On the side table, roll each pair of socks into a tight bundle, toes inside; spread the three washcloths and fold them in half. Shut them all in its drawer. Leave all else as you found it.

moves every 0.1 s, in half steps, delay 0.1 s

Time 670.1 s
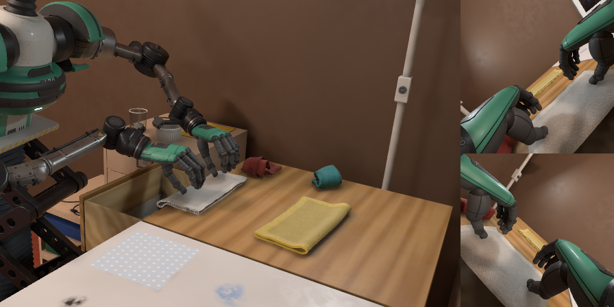C520 R483614511552585490583447485031t515522625i521568625m504568625r488569622l473571609e388594449 L500614542537585463440553561033t515479625i521432625m504431625r488431621l472429609e435564651

R462496518498500486500t500501500i500502500m500502500r500502500l500502500 L467498521488500490500t500498499i500498500m500498500r500498500l500498500
R461498520498500484500 L463500524488500490500l500499500
R461500520498500484500t500498500i500502500m500502500r500502500l500502500e484510500 L463500524488500490500t500501500i500498500r500498500l500498500
R460500518498500484500 L463500524488500490500m500499500e463502524
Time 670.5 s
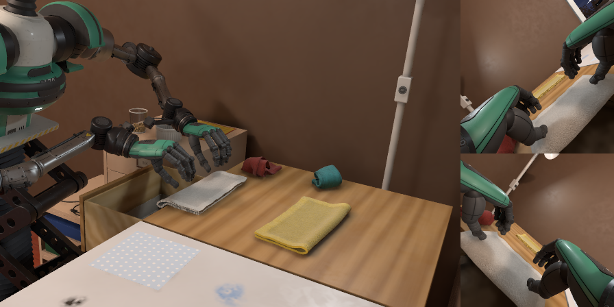C520 R476613514560580489578439486031t515524625i521570625m504570625r488571622l473572609e385596449 L494613546542580457444560557032t515477624i521430625m504430625r488429621l473427609e429566655

R468508515498500486500 L470508519490500489500
R479520511499500490500m500501500 L482520513491500491500t500501500i500499500
R487530508499500492500i500501500l500501500 L487530510493500493500m500499500r500499500
R489532506499500490500 L489532508493500495500
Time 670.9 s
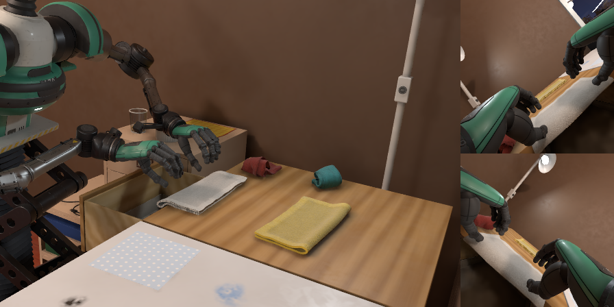C520 R470615517568572488571431487034t515522625i521571625m504572625r487572622l473574609e381599450 L488615550549572451449569551034t515478624i521429625m504429625r487428621l473426609e421569659

R489534506499500490500t500499500r500501500 L491532507493500495500t500501500l500499500
R488532504499500492500 L489532508493500493500
R490524503497500494500 L491526507
R496512503
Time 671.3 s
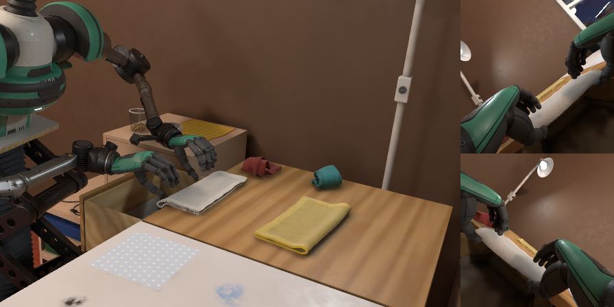C520 R468621518572568487567427487035t515521625i521572625m504572625r487573622l473574609e378601451 L486621551551568448452573548035t515478624i521428625m504428625r487427621l473425609e419572659

L500502500500500498500
hold
hold
hold
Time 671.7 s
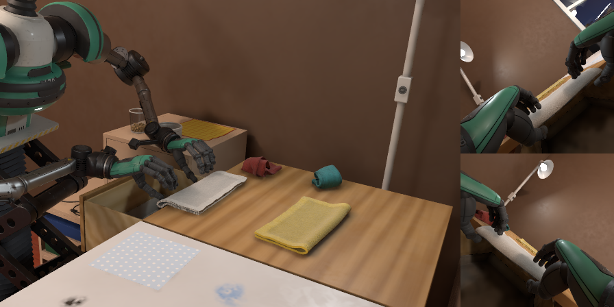C520 R467623519573567486566426488036t515521625i521572625m504572625r487573622l473574609e378601451 L486623552552567447453574548036t515478624i521428625m504428625r487427621l473425609e419573659

R502502498t500498500i500503500m500503500r500502500l500503500 L502502498t500503500i500497500m500497500r500497500l500497500
R504504497 L502504498
R504504497t500495500i500505500m500505500r500505500l500505500 L504506497t500505500i500495500m500495500r500496500l500496500
R504504497t500498500i500502500m500502500r500502500l500502500 L504506497t500502500i500498500m500498500r500498500l500498500
R504504497t500495500i500504500m500505500r500505500l500505500 L504506497t500505500i500495500m500496500r500496500l500496500
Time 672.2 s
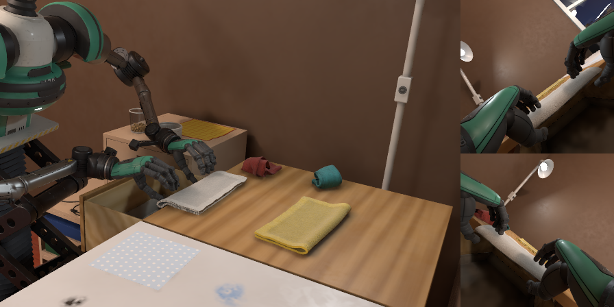C520 R468623518573567486566426488041t515519625i521575625m504575625r487575622l473578609e378601451 L486624551552567447453574548042t515481624i521425626m504424625r487424622l473422609e419574658

R504504497t500498500i500501500m500502500r500502500l500502500 L504504499t500502500i500498500m500498500r500498500l500498500
R504504497t500494500i500505500m500505500r500505500l500505500 L504504497t500505500i500495500m500495500r500495500l500495500
R506504497r500504500 L506504497r500496500
R511502492 L511504492
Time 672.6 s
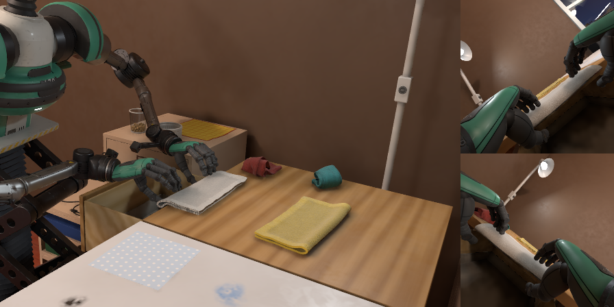C520 R469625517573567486566426488052t515514625i521580625m504580625r487581622l472583609e378601451 L487625551552567447453574548052t515486624i521420626m504420625r487419622l473417609e419576657

R519500489 L519500489
R522500487 L522498487
R522500487e511490492 L524500486
R522498487 L524500486
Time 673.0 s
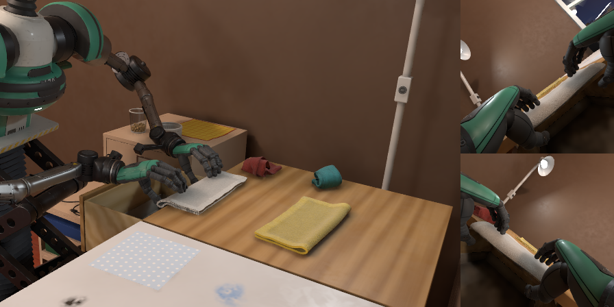C520 R473625515573567486566426488055t515511625i521582625m504582625r487583622l472585609e380600450 L491625548552567447453574548055t515488624i521418626m504418625r487417621l473415609e421578654

R522498487t500502500i500498500m500498500r500497500l500498500 L520498487t500498500i500502500m500502500r500502500l500502500
Rt501506500i500497500m500499500 L511496492t501495500m500501500r500506500l500506500
R502496498t500503500i500498500m500498500r500498500 L502496500t500497500m500502500r500502500l500501500
R496494503t500502500i500499500m500499500r500497500l500497500 Lt500498500i500501500m500501500r500505500l500505500
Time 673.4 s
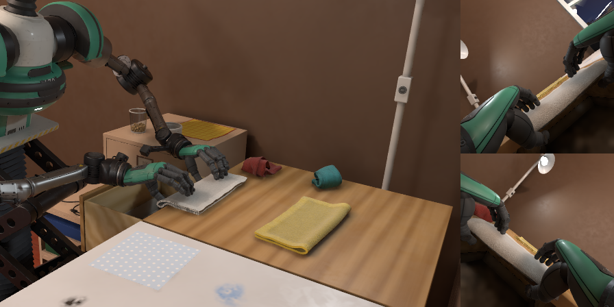C520 R476625513573567486566426488051t515515625i521580625m504581625r487580622l472583609e381599450 L495625546552567447453574548051t515485624i521420626m504419625r487421622l473419609e422580653

R496496503t500508499i500495500m500497500r500494500l500494500 L496496503t500492499i500505499m500503499r500504500
R496496503t500504500m500496500r500495500l500496500 L496496503t500496500i500505500m500504500
Rt500504500i500495500m500495500r500495500l500495500 L496496503t500496500i500505500m500504500r500504500l500504500
R498496500t500502500i500496500m500495500r500497500 L496496501t500498501i500504501m500504501
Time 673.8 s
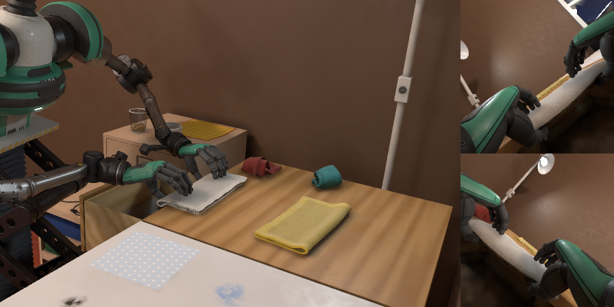C520 R476624513573567486566426488042t515520624i521576625m504578625r487576622l472578609e381599450 L494625547552567447453574548042t515480624i521424625m504422625r487425622l473423609e422579653

R496496501t500504500i500495500m500495500r500495500l500495500 L498494500t500497500i500505500m500504500r500505500l500504500
Rt500504500i500496500m500495500l500496500 L498494502t500496500i500505500m500505500l500503500
R498496502t500502500i500499500m500499500r500495500l500495500 L498496502t500496500i500506500m500505500r500505500l499504500
R498496502t500509498i500496499m500498499r500495500l500495500 L496496503t500496500m500505500l499504500
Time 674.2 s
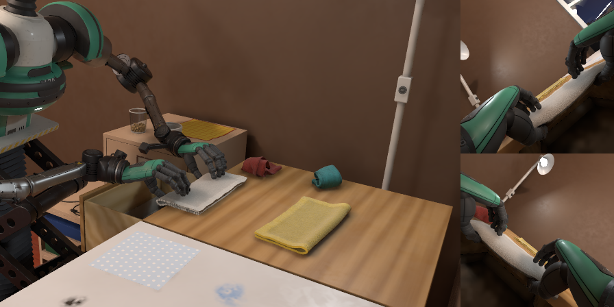C520 R475623513573567486566426488032t515523624i521570625m504571625r487570622l472572609e381599450 L494623547552567447453574548033t515477624i521430626m504428625r487430622l473427609e422578654

R496496503t500504500i500495500m500496500 Lt500496500i500505500m500505500r500505500l500505500
R496496501t500503500i500496500r500497500l500497500 L498496500t500496500m500505500l500504500
R496496501t500501501i500497501m500496501r500496500l500495500 L496496501t500496500i500505500m500505500r500505500l500505500e505492503
R498496500t500503500i500496500m500496500 L496494503t500495500m500505500
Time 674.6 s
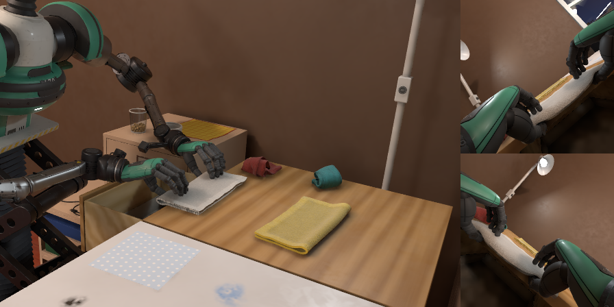C520 R475622514573567486566426488023t515528624i521566625m504567625r487565622l472567609e380599450 L493623547552567447453574548022t515472624i521435626m504434625r487435622l472433609e422577654

R498498502t500504500i500496500m500495500 Lt500494499i500505499m500501500r500505500l500506500
Ri500498499m500499499r500496500l500497500 Lt501486496i499509497m500503499r500505500l500506500
R498498500t501509498i500495499m500498499r500496500l500496500 L498498500t501482494i499511496m500505498r500505500l500505500
Rt500503500i500497500m500496500r500498500l500498500 Lt501484494i499510497
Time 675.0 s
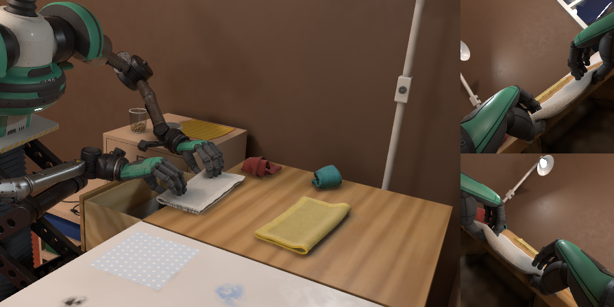C520 R474622514573567486566426488016t515532624i521562625m504563625r487562622l472563609e380599450 L493622548552567447453574548012t515465623i521440625m504437625r487441622l472439609e422577655

Rt499503501i500497501m500496501r500495500l500494500 L500500500t502486495i500510497m500504499
R500500500i500497501m500496501r500495500 Lm500504499r500501500l500501500
Rt500503500i500495500m500495500r500494500l501494500 Lt502486495i500511497r500502500l500502500
Rt500506500i500494500m500495500r500494500l501494500 Lt501485494m500504498
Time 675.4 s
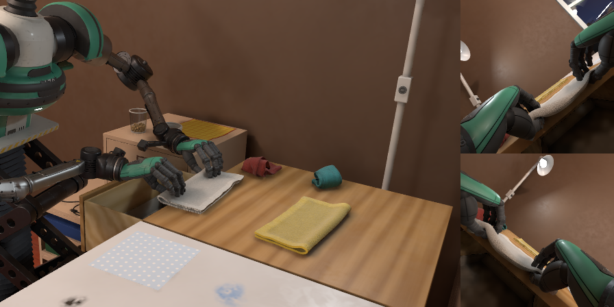C520 R474622514573567486566426488008t515536625i521558626m504559626r487555622l472556609e380599450 L493622548552567447453575547006t516461623i521441625m504440624r487444622l472442609e422576655

Ri500494500m500494500r500494500l500494500 Li499512496m500505498r500502500l500502500
Rt500506499i500493499m500494499r500494500l500495500 Lt501484494r500502500
Rt500508499i500491498m500493499
Rt500505499i500495499m500493499 Ll500501500
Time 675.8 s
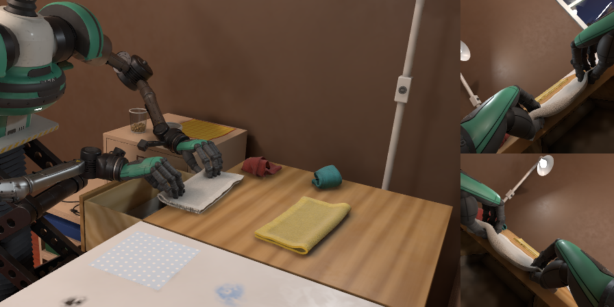C520 R474622514573567486566426488003t515537626i521555627m504555627r487550622l472550610e380599450 L493622548552567447453575547005t516461623i521442625m504441624r487445622l472444609e422576655

Rm500492499 Li500513496
Rt501514496i499491497m500495497
Rt502522492i498487495m501494495 Lt502483494m500505499r500502499
Rt503530488i498483493m501492494 Ll500501500
Rm501491495 Lm500506498
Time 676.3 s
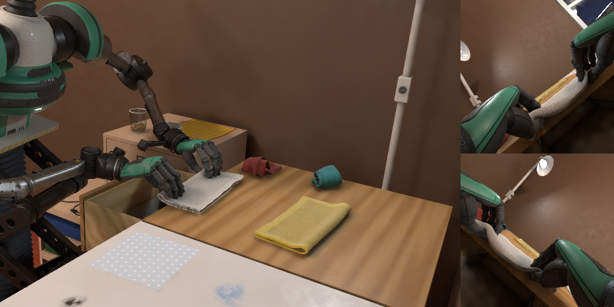C520 R474622514573567486566426488001t515538626i521553626m504554627r487548623l472549610e380599450 L493622548553567447453575547005t516461623i522442626m504441625r487446622l472445609e422576655

Lt501482493i498514495r500502500l500502500
hold
Lm501506498r500502500
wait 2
R498498500 L498496502r501502499
R496492503 L496492503500500502500
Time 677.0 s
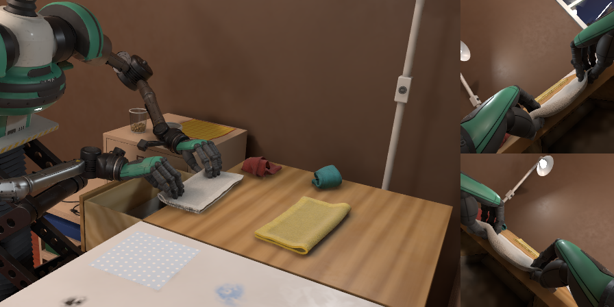C520 R474622514573567486566426488001t515538626i521553626m504554626r487548623l472549610e380599450 L492622548552567447453575548004t515461623i521442626m504442625r487447622l473447609e422576655

R494488503500500502500 L496488503
R494486503 L496486503502500502500
R494486501 L496486503
R496488503500500502500 L496486503
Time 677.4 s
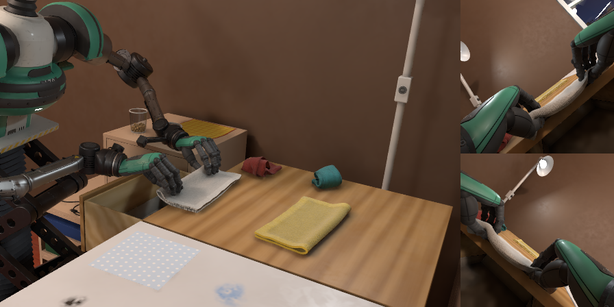C520 R473619515572568486567426488000t515538626i521553626m504553626r487547622l472549610e380599449 L492619548552568448452573548004t515461623i521442626m504442625r488449621l473447609e422574656

R498492502
Lm500506498
hold
Lt502481493i499514495
R498498500 L498498500500500502500r500501500
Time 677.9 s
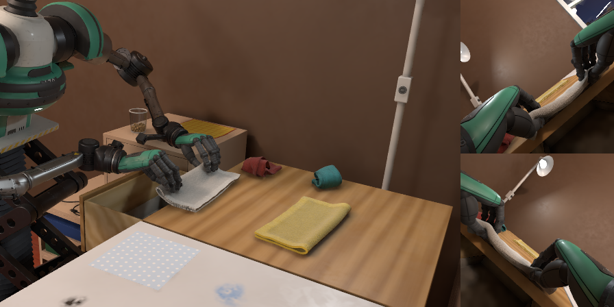C520 R473618515572568487567427488000t515538626i521553626m504553626r487547622l472549610e380599449 L491618549552568448452573548004t515461624i521442626m504443625r488449621l473447609e422573657

R492490503501500504500 L494488503503500504500t502481492l500501500
R487480506501500508500e505492495 L489478508507500505500i500515494
R485474508503500510500 L485474508507500507500m500506497
R487474508501500510500 L485474508507500507500
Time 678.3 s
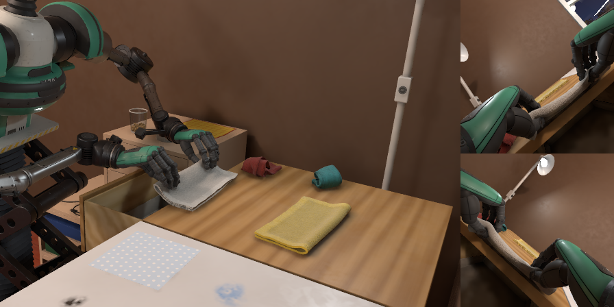C520 R470615516569572488570430487000t515538626i521553626m504553626r487547622l472549610e381598449 L489615550549572451449570551004t516461624i522443626m504443625r488449621l473448609e422569659

R487476508502500512500 L485476508507500507500t502480492
R487474508502500512500 L487476508507500507500i498514495
R485476508501500510500 L487476508507500507500
R485476508501500510500 L487476508507500507500
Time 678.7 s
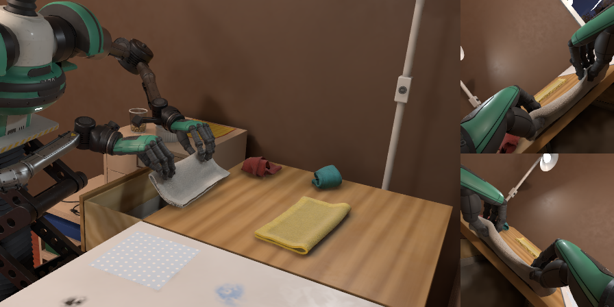C520 R467610518563577488576436486000t515538626i521553626m504553626r487547622l472549610e382598450 L486610552545577454446564554004t515462624i521443626m503443625r488449621l473448609e421562661

R487484510501500508500 L485484508507500507500
R487494510501500508500 L485492508507500505500
R487500508501502508500 L487498508505500505500
R487498508501502506500 L487500508505500505500
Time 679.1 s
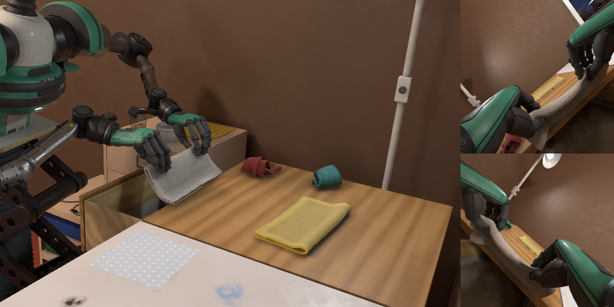C520 R464608520558581489580441485000t515538626i521553626m504553626r487547622l472549610e383599451 L483608553542581458443559557004t515462624i521443626m503443625r488449621l473448609e420558663

R487498508501502506500 L487500508505502505500
R487498508501500508500e507502505 L487498508505502505500
R487498508501500508500e509502505 L487498510505500505500
R487500508501502506500e505504507 L487500508505500505500
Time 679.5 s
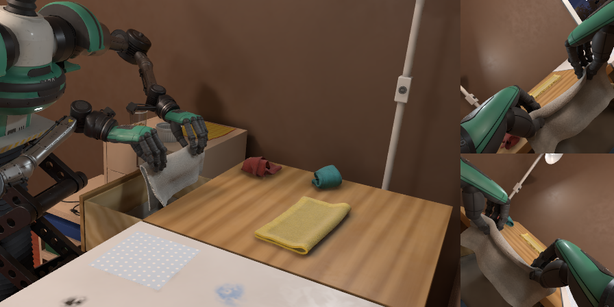C520 R461608522553584490582446484000t515538626i521553626m504552626r487547622l472549610e384600453 L480608555538584461441555559004t515462624i521443626m503443625r488449621l473448609e419555664

R493512505501502504500 L493510505505500503500
R498522502501502504500 L498522502504498501500
R500528500 L500530500502498502500
R500528500500500502500 L500528500
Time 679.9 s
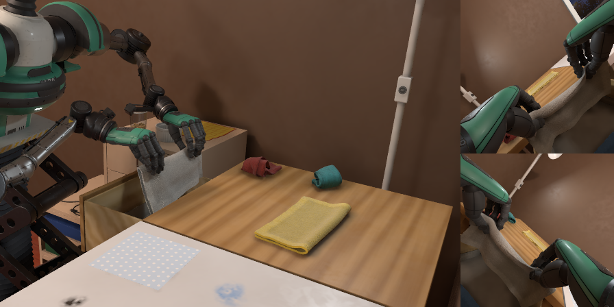C520 R460611523551585489584448483000t515538626i521553626m504552626r487547622l472549610e384601454 L479611556537585463440552560004t515462624i521443626m503443625r488449621l473448609e419556664

R500530500500500502500 L500528498502500502500
R500528500500502502500 L500528500502498502500
R500528498500502502500 L498528500502498502500
R500524500 L500526500
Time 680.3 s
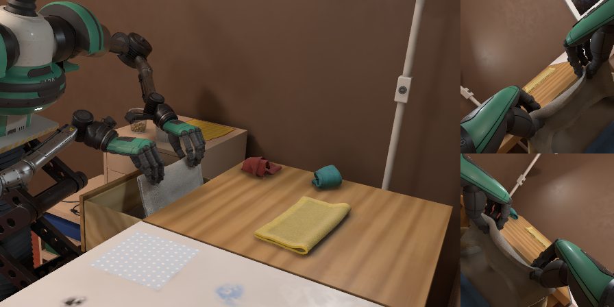C520 R461618523550586489584449482000t515538626i521553626m504552626r487547622l472549610e382602455 L479618556536586465438551560004t515462624i521443626m503443625r488449621l473448609e420560663

R500516500500500502500 L500516500
hold
hold
hold
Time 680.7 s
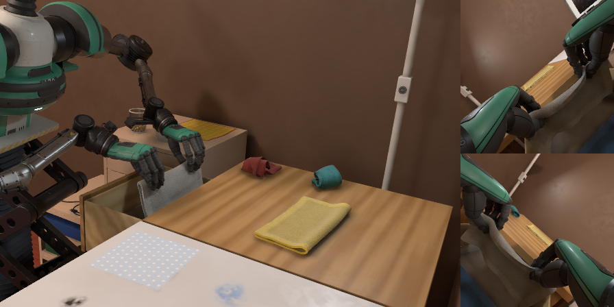C520 R461620523549587489585450482000t515538626i521553626m504552626r487547622l472549610e381602455 L479621556536586465438550561004t515462624i521443626m503443625r488449621l473448609e420561662

hold
hold
hold
hold
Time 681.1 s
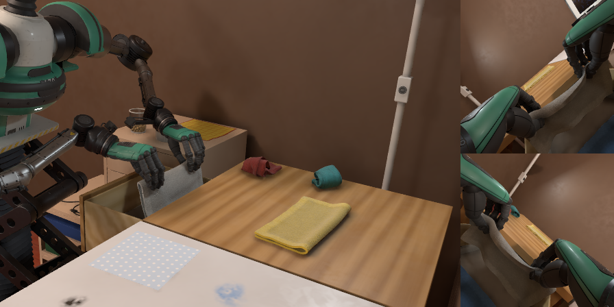C520 R461620523549587489585450482000t515538626i521553626m504552626r487547622l472549610e381602455 L479621556536586465438550561004t515462624i521443626m503443625r488449621l473448609e420561662

hold
hold
hold
hold
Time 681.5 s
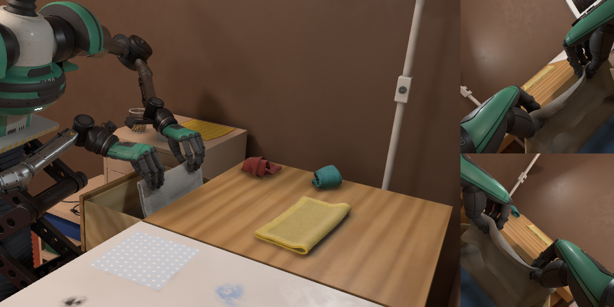C520 R461620523549587489585450482000t515538626i521553626m504552626r487547622l472549610e381602455 L479621556536586465438550561004t515462624i521443626m503443625r488449621l473448609e420561662

hold
hold
R505512495e503496495 L506512497
R511526492e501496494 L511526492
